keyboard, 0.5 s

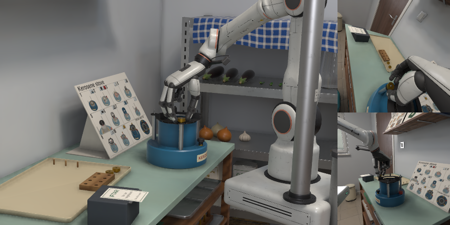R 52 416 1871, -1 100 -1, -95 -1 -31, 30, tips 21 40 177, 33 92 178, 9 92 178, -14 57 93, -30 56 84. Base. Camera 607, 0 21 98, 100 -2 0

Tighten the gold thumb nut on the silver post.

> d3 x2 thumb -1 -2 1 index 0 -1 0 middle 0 -1 0 ring 0 0 1 little 0 0 1
